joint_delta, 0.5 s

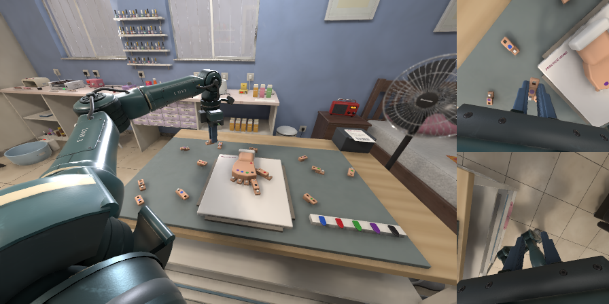R joints 115 78 -97 120 -76 102 68, 353 -342 116, 0 1 -100, -41 -91 -1, 30. L joints 110 67 -102 81 -84 97 -12, 477 460 102, 1 1 -100, -43 -90 -1, 15. Torso joints 266. Base. Head 40 33. Camera 97 58 394, 64 54 -54, 65 -76 0

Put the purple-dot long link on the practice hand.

R500500500500500501500500 L532529502788546495975485 B500500500
